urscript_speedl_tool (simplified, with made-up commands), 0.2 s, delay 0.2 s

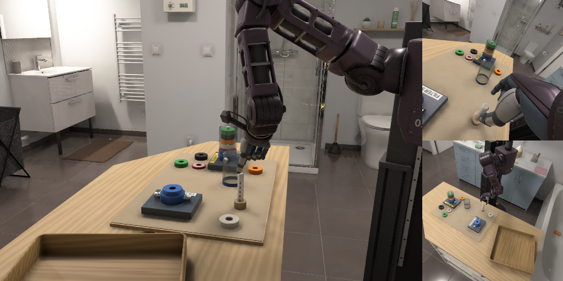R 79 331 878, -29 95 9, 29 0 96, 28, tips 13 11 105, 13 68 105, 5 36 63, -8 34 56, -17 33 50. Base. Camera 1282, 0 29 96, 100 0 0

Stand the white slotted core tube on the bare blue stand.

speedl(in_tool([-0.015, 0.009, 0.045, 0.00, 0.00, 0.00]), a=5)
rq_move(193)
set_thumb([0.000, 0.016, 0.000])
set_index([0.000, -0.013, 0.000])
set_middle([0.000, 0.000, 0.000])
set_ring([0.000, 0.000, 0.000])
set_little([0.000, 0.000, 0.000])
set_base([0.000, 0.000, 0.00])
